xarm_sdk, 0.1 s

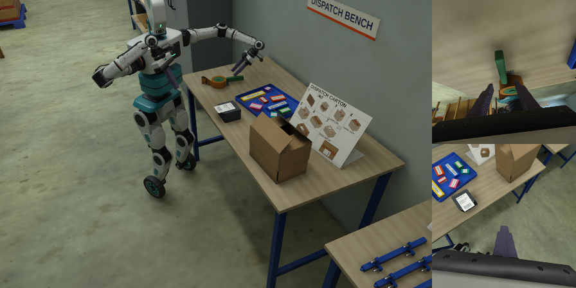R 426 -252 1200, 41 11 -91, 25 -97 0, 0. L 312 458 941, -48 -52 -71, 73 -68 0, 60. Base. Camera 1541 -1343 2074, -48 60 -64, 80 60 -3
right.set_servo_cartesian([425.8, -252.2, 1200.5, -179.9, -24.8, 14.6])
right.set_gripper_position(0)
left.set_servo_cartesian([312.1, 457.9, 941.0, 180.0, 45.0, 47.3])
left.set_gripper_position(400)
base.move(0.0, 0.0, 0.0)

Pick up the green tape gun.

right.set_servo_cartesian([425.9, -252.3, 1200.2, -179.9, -24.8, 14.5])
left.set_servo_cartesian([306.8, 450.2, 910.3, 179.9, 44.9, 46.8])
